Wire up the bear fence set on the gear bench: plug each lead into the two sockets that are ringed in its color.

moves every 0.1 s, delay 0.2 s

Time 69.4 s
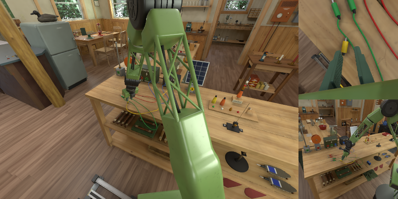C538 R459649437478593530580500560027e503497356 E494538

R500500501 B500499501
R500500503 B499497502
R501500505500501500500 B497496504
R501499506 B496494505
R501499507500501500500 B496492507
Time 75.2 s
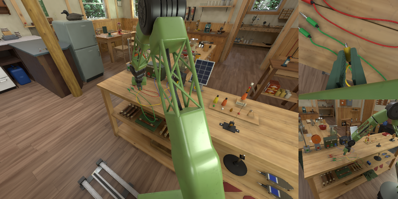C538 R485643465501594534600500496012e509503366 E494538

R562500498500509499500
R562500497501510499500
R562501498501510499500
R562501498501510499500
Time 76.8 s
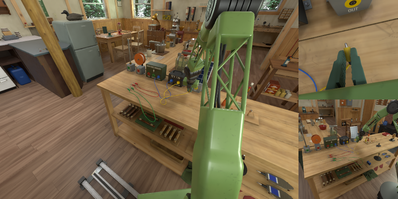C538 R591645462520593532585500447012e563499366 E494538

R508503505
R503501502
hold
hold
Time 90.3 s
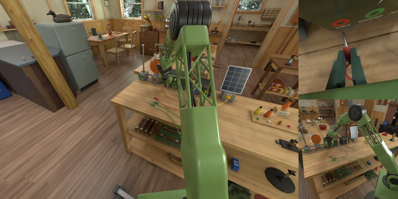C538 R540648486517593534589500455013e536511381 E494538

R505500510
R506499511
R506500512
R506500512
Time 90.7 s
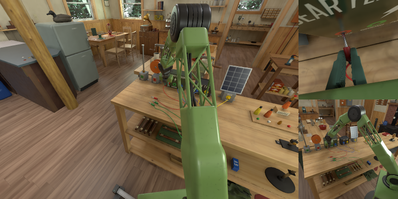C538 R543648491517593533589500455013e538513383 E494538

R506500512
R506500513
R505500512
R504500509
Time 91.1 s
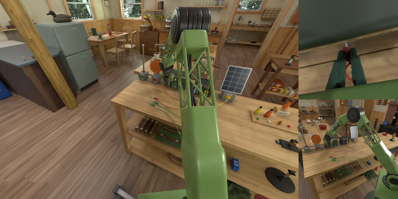C538 R545648495517593533589500455013e539515386 E494538

hold
hold
R501500504
R499500500
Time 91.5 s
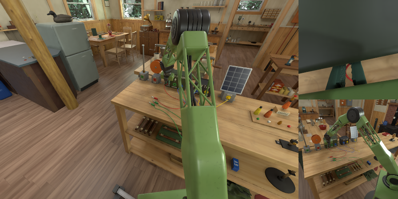C538 R546648497517593532589499455012e540516387 E494538

R499500499
hold
hold
hold
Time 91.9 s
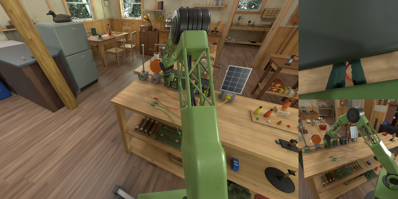C538 R545648496517593533589500455012e539515386 E494538

R500500500500500500513
hold
hold
R500500500
R500499500
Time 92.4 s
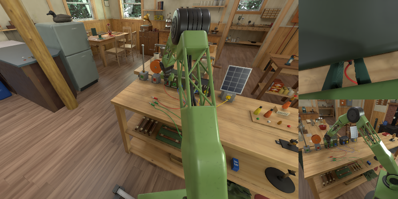C538 R546648496517593533589500455026e539516386 E494538

R499493498
R498485495500499500500
R494479490500494500500
R490479484500487500500
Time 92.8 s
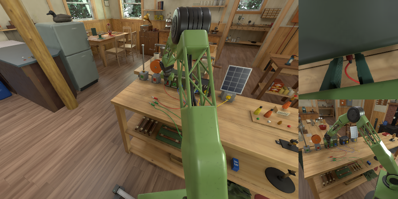C538 R545646496517593533589500455026e539515385 E494538

R485486478500481500500
R483497474500478500500
R483502476500477500500
R485502478500479500500
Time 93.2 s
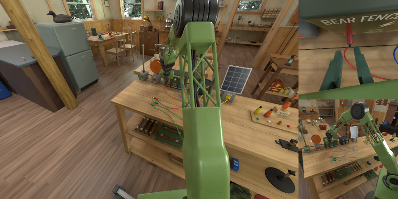C538 R540639488509593537597500476026e539507377 E494538

R487501480499480500500
R487502482499480500500
R488502483500480501500
R488502482500481501500
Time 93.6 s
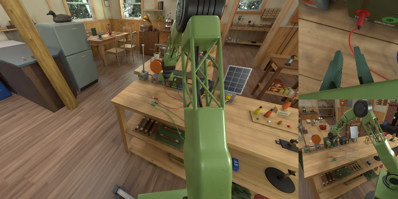C538 R534640479498593537600500507026e540502371 E494538

R488501482500481500500
R487502481500480500500
R488503481499479500500
R487504479499478500500
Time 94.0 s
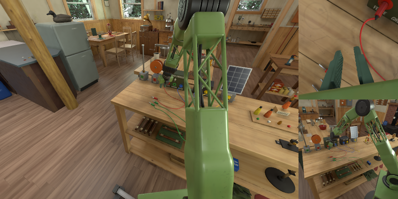C538 R529640472488593536595500532026e541500368 E494538

R485505476500476500500
R484507474500475500500
R483511472500475500500
R483514470500476500500
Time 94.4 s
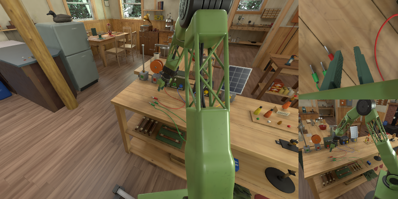C538 R522642461476593529577500564026e541498366 E494538

R487512477500482500500
R492509485499490500500
R496505493499496500500
hold
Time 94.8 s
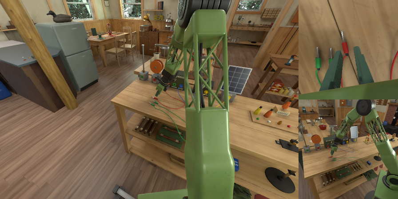C538 R516648451469593521554500584026e540498366 E494538

hold
hold
R498506501
R495512502500502501500
R494518504
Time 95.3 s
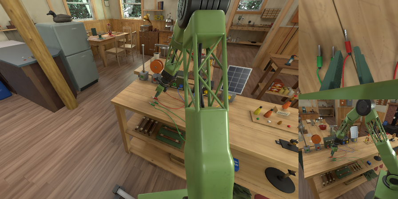C538 R515649450468593520553500585026e540498366 E494538

R495519503500502500500
R497516502
R499510501501501500491
R500505500
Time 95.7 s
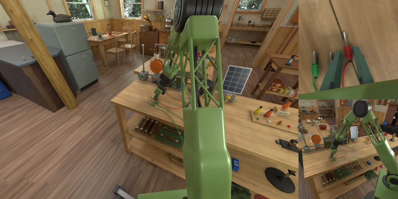C538 R513656451468593520555501584026e538502371 E494538

hold
hold
R501503502500500500492
R501503502500500500492
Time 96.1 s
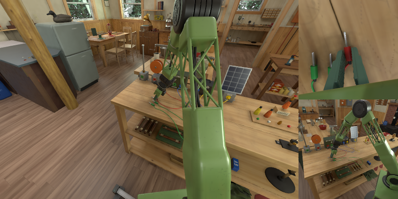C538 R513657451468592521555500583017e538503372 E494538

R500503501500500500493
R500503501500500500494
R500502500500500500494
R500496500
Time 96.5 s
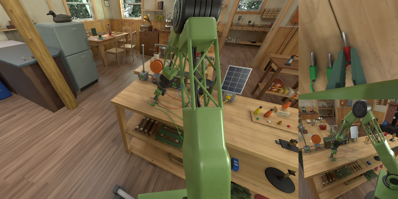C538 R513657451468592521555500583012e538503373 E494538

R500489501500501500500
R500476504500508500500
R500468509499515500500
R498472516500518500500
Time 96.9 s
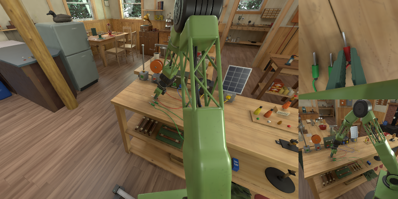C538 R513654451468592522557500582012e538502371 E494538

R497484523500519499500
R496490526500520500500
R496493524500520500500
R497498523500519500500
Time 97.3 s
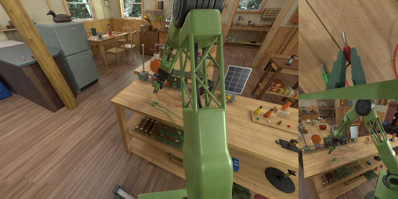C538 R512644459476593529577500564012e536498365 E494538

R496501522501518500500
R497501521501517500500
R497500520500517500500
R498501519500517500500
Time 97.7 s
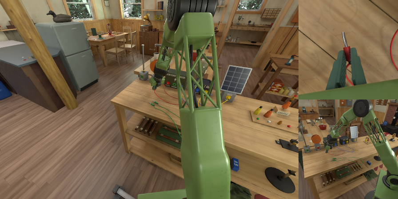C538 R511643469484593535592500540012e532500368 E494538

R498500519500517500500
R498501518500517500500
R498501519500517500500
R497501521500519500500
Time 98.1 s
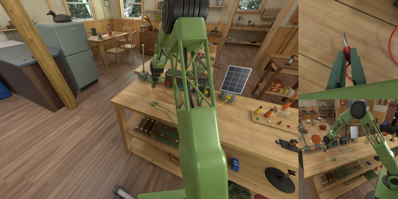C538 R510643477493593537599501516012e528503371 E494538

R497501524500520500500
R497503526500521500500
R498505530501523500500
R498508535501524500500
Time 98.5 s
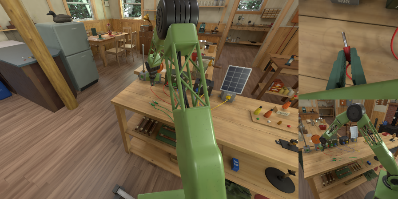C538 R508644487504593537599501488012e524508377 E494538

R499510531500520500500
R500509522500513500500
R500504511501506500500
hold
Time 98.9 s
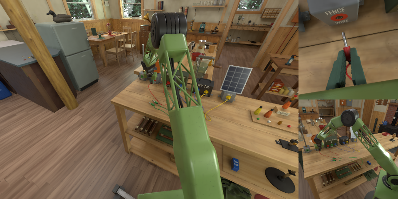C538 R508647500515593534591500458012e519519386 E494538

R500500500
hold
hold
hold
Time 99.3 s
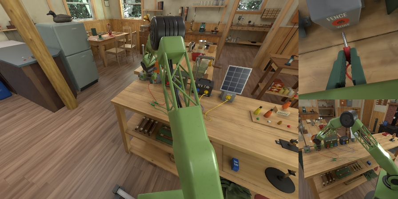C538 R508648502516593534589501455012e518521389 E494538

R502499504
R504499508499500499500
R505500510
R505500510
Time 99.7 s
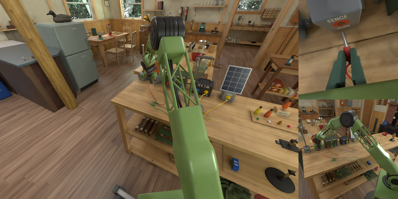C538 R509648503516593534589501455012e518522389 E494538

R506499510
R506499511
R506500512
R506500512
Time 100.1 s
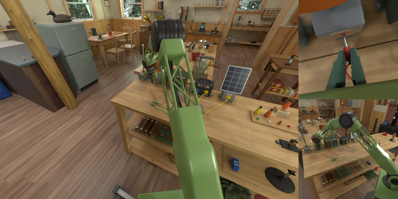C538 R511648507517593533589499455012e519524392 E494538

R506501513501500500500
R507500514
R506500515
R505500513
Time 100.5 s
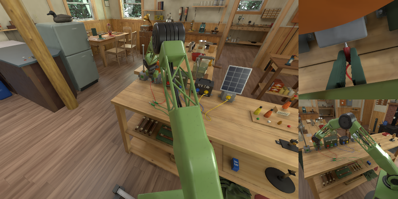C538 R513648511517593532589499455012e521527395 E494538

hold
hold
R501499504
R499499500
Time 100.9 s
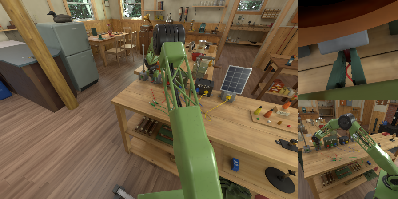C538 R514648513517593531589499455012e521529396 E494538

R499499499
hold
hold
R500499500
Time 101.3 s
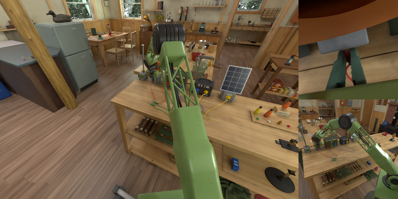C538 R514648513517593533589500455012e521528395 E494538

R501500500500500500514
hold
R500500500
hold
R499499500
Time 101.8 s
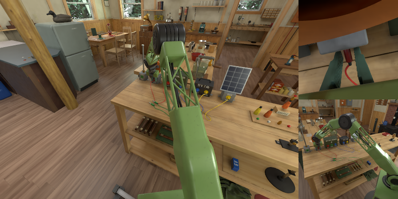C538 R514648513517593533589500455026e521528395 E494538

R498493497
R497485491
R495478481500496500500
R493478472500490500500
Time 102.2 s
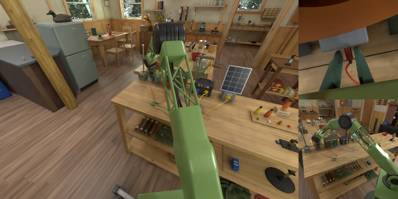C538 R513646512517593533589500455026e521527394 E494538

R494485458500483500500
R497495448500479500500
R499500448499477500500
R498502452499477500500
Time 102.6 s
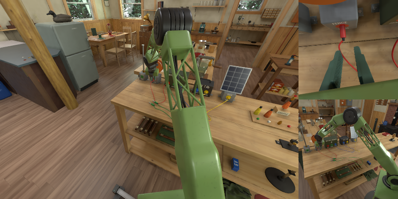C538 R511639497511593536596500473026e522515384 E494538

R498502457499478500500
R499501461499480500500
R500501466499482500500
R500502468499483501500
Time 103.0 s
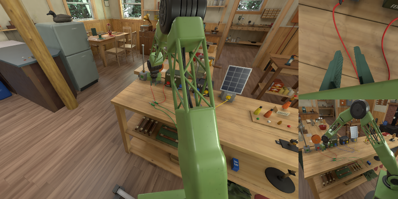C538 R510639477498593538600499506026e526503371 E494538

R501502468500483501500
R502502469500484500500
R502502469499484500500
R504503470499485500500
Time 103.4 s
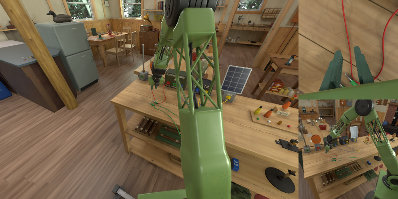C538 R510640463488593536595500531026e529497363 E494538

R506504469500485500500
R507506468500485500500
R508511468499486500500
R507514467499487500500
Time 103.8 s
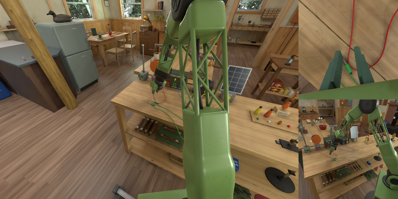C538 R512641449481593533586500551026e533493357 E494538

R506514472500489500500
R505512480500492500500
R503508489
R501504495
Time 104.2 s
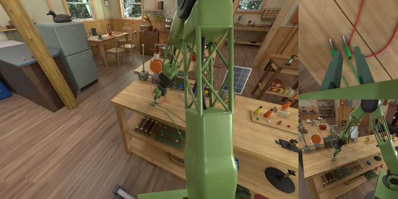C538 R515647437476593529576500565026e536491355 E494538

hold
hold
R498504502500499500494
R496509504
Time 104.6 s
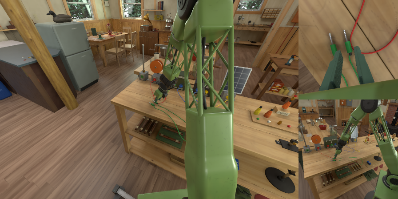C538 R515648434475593528575500567026e537491356 E494538

R496514505500498500500
R497515504
R498514503
R498509501500500500495
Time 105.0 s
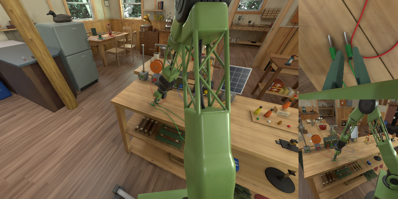C538 R514653436474593527573500568020e536494359 E494538

R499504500
R500502500500500500485
hold
hold
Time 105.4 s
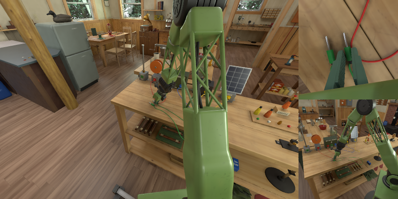C538 R513656437474593527573500568014e535496363 E494538

hold
R500499500
R500494500
R501487501500501500500
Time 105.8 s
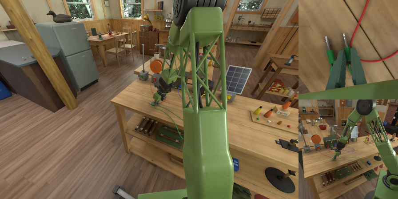C538 R514656437474593527573500568012e535496363 E494538

R504477504500505500500
R508471509500511500500
R513476515500515500500
R518486522500517500500
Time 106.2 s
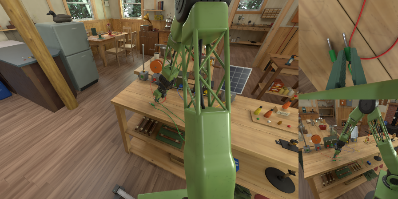C538 R515649438476593528577500564012e536494359 E494538

R521493524500518500500
R520496522501517500500
R518499520501517500500
R517500519500517499500
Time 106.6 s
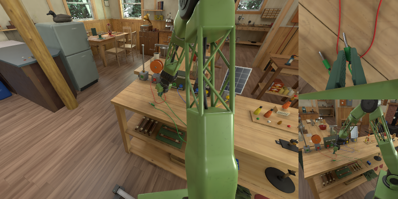C538 R523643447483593533590500543012e538492356 E494538

R517501517500516499500
R517501517500516500500
R516501517500515500500
R515501516500515500500
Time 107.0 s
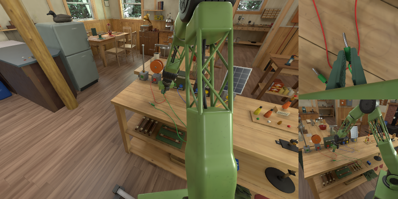C538 R530643455493593537598500520012e539493359 E494538

R516500517500515500500
R518501518500516500500
R520501520501518500500
R521502522500519500500
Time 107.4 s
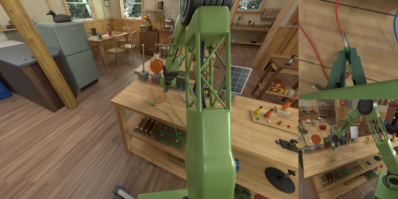C538 R537643462501593537600500498012e540496363 E494538

R523503524500520500500
R527508527500521499500
R526510526500518499500
R518509519501512500500
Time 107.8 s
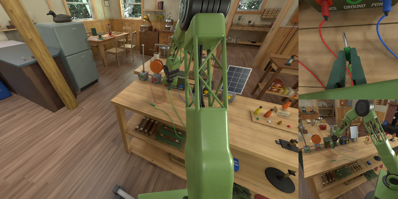C538 R547645472511593535595500470012e542500369 E494538

R510505510501506500500
R504502504
hold
hold
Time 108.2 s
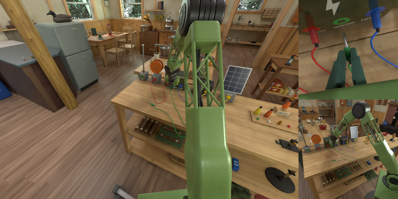C538 R554648479517593533589500455012e544506376 E494538

hold
R502498502
R503497504
R503497504
R503498505
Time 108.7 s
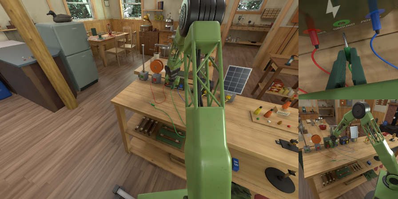C538 R554647479517593533590500455012e544507377 E494538

R504499507500501500500
R505500509
R505500510500500500500
R505499511
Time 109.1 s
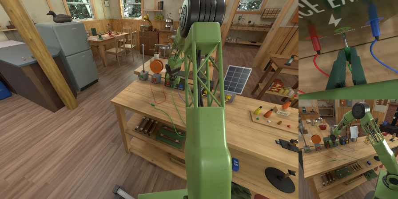C538 R556647482517593533589500455012e545507377 E494538

R506500512
R506500512
R506500513
R506500513
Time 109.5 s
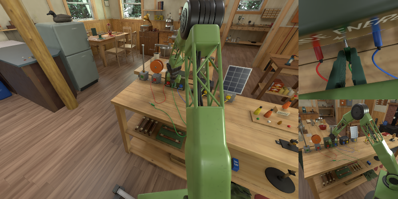C538 R558647487517593533589500455012e547510380 E494538

R506500513
R505500510
hold
hold
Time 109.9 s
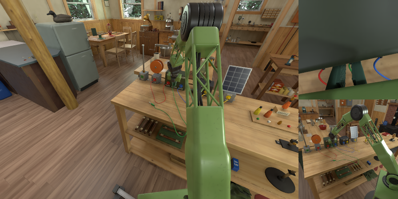C538 R560647490516594531589500455012e548512383 E494538

hold
R501500504
R500500500
R500500499
R500500499
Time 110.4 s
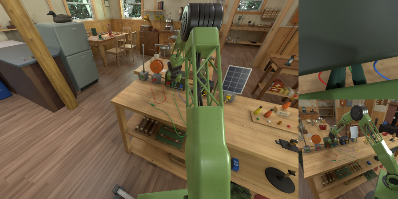C538 R560647490516593531589500455012e548512383 E494538

hold
hold
hold
R501500500500500500514
hold
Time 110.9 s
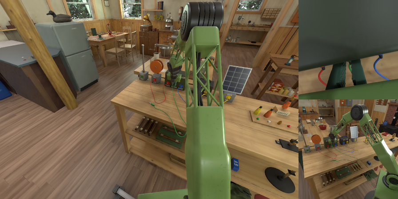C538 R560647490517593533589500455012e548511382 E494538

hold
hold
R499499499
R498494496
